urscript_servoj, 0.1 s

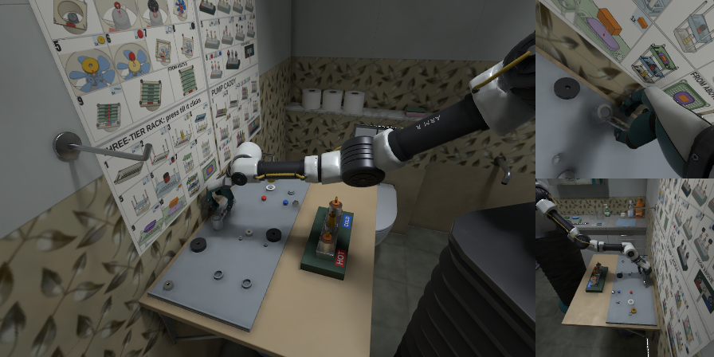R joints 30 34 49 22 -47 11, 522 -588 70, 0 0 -100, 87 -49 0, 31, tips 15 23 124, 24 70 125, 6 70 125, -10 40 66, -21 39 59. Torso joints 412. Base. Camera 474 134 638, -13 -83 -55, -98 17 -3
servoj([0.5169, 0.5883, 0.8595, 0.3815, -0.8285, 0.1972])
rq_move(172)
set_thumb([0.015, 0.023, 0.124])
set_index([0.024, 0.070, 0.125])
set_middle([0.006, 0.070, 0.125])
set_ring([-0.010, 0.040, 0.066])
set_little([-0.021, 0.039, 0.059])
set_torso([0.412])
set_base([0.000, 0.000, 0.0000])

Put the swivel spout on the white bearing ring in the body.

servoj([0.5084, 0.5905, 0.8711, 0.3834, -0.8323, 0.2020])
set_middle([0.006, 0.069, 0.125])
set_ring([-0.010, 0.040, 0.067])
set_little([-0.021, 0.039, 0.060])
set_base([0.000, 0.000, -0.0001])
